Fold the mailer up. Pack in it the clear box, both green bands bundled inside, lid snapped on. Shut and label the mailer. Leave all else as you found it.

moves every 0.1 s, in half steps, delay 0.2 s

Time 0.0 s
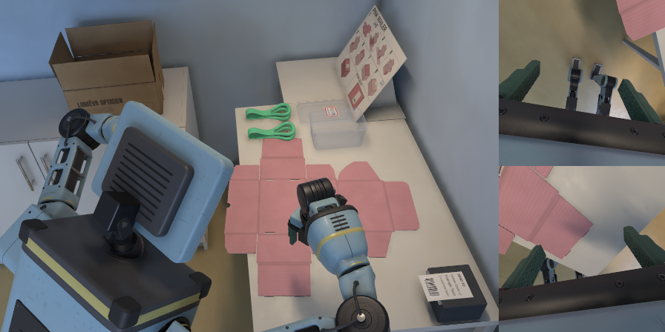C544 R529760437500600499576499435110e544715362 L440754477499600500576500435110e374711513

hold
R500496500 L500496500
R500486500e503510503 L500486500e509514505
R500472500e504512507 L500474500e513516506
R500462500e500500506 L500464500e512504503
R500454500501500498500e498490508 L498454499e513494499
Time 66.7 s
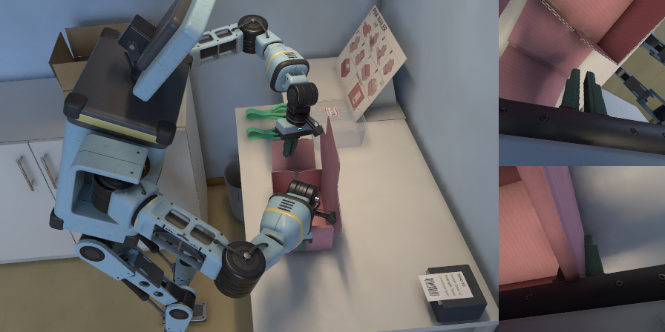C544 R525790465500600499502499400009e485722400 L517762537481598491418479447001e494694606

L504510609508414494500e426492579
L504510611508414494500e424496570
L502516611508418494500e424504562
L507532600505440495500e437510546
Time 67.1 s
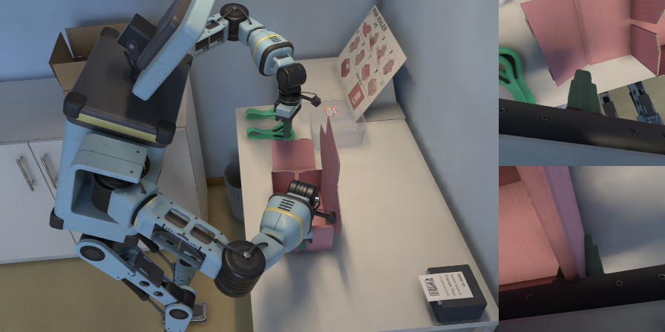C544 R525790465500600499502499400009e485721400 L518763561493599488465487407000e479692626

L512554582504466499500
L519582551502486501500
L521594523
L513564506
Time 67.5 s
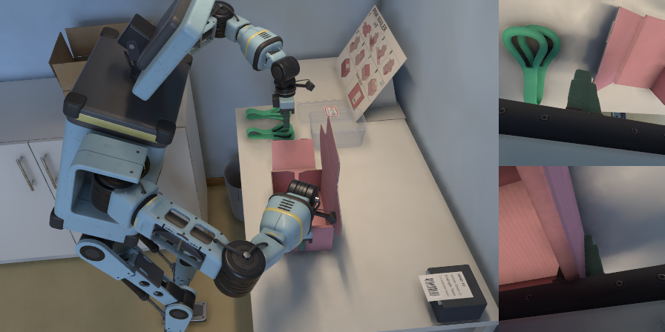C544 R525790465500600499502499400009e485721400 L519772580500600491503491400000e466694636

L506524500
hold
hold
L501530484494500500500
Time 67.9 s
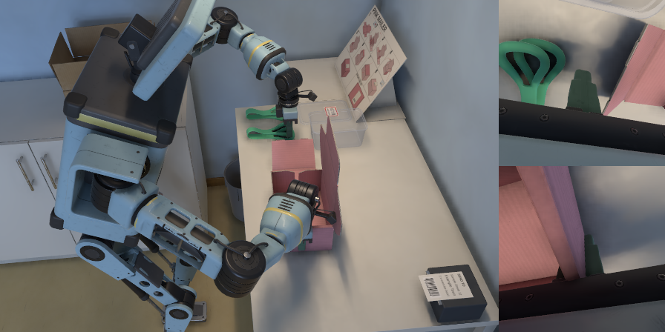C544 R525790465500600499502499400009e485721400 L521782582500600491503491400000e468699634

L501556467485500500500
L503544445477502500500e516520486
L506516423473500499500e519512485
L504498412473500499500e520512483
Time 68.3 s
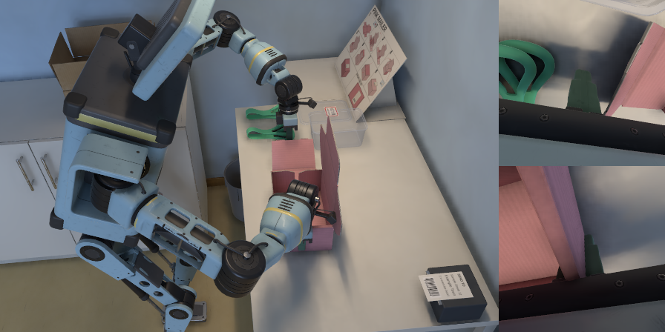C544 R525790465500600499502499400009e485721400 L521790577500599484503484401000e469702633

L499490415477500500500e520512483
L501464430485500500500
L501442446
L502426442
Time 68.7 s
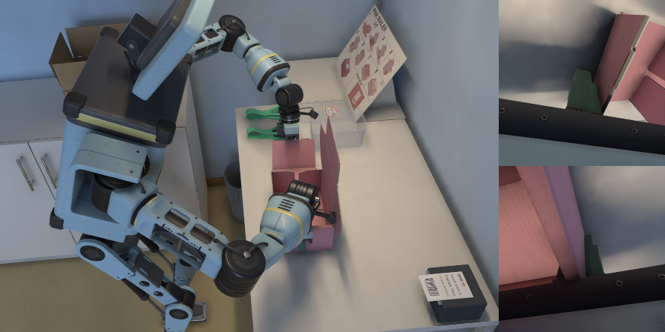C544 R525790465500600499502499400009e485721400 L521788559500594467502467406000e473705629

L502426434500500500522
L503440432
L503458440e531480471
L500478463
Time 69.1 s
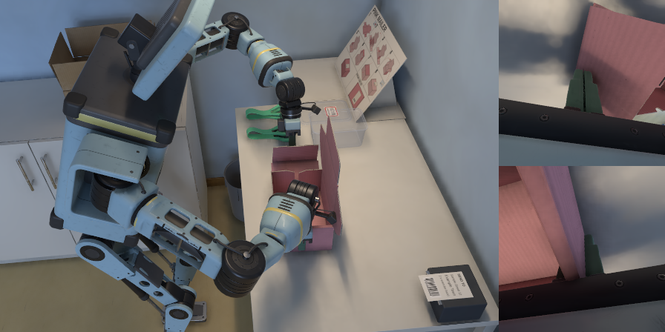C544 R525790465500600499502499400009e485721400 L522773547501594466502466406008e478701626

hold
hold
hold
hold
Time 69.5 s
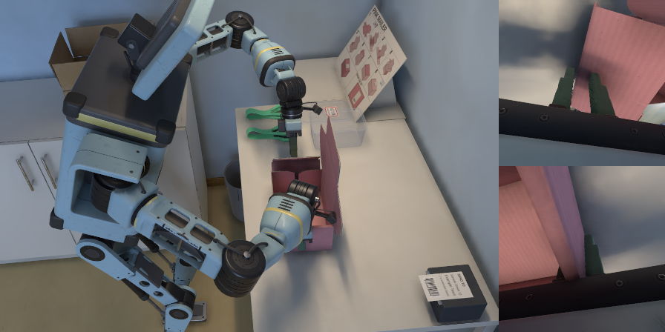C544 R525790465500600499502499400009e485721400 L522769540501594466502466406022e482698622

hold
L501500475500500500522
L501498452500500500532
L503502438
L503508438500502500519
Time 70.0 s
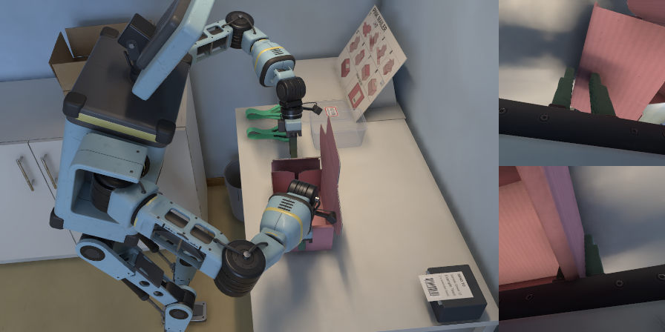C544 R525790465500600499503499400009e485721400 L522769539501594466503466406029e483698621

L503506438506500502500e540496447
L502502442510500501513
L503502447513500499500
L502506455510500501500
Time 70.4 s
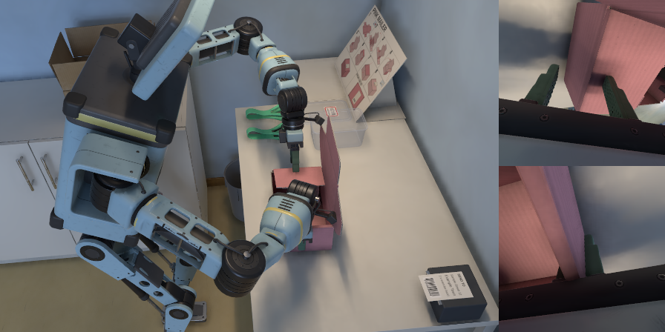C544 R525790465500600499503499400009e485721400 L522769525501595468502468405069e493698608

L501518473508500500500
L500530492506500500495
L501538502506500500500
L501538504508500500489
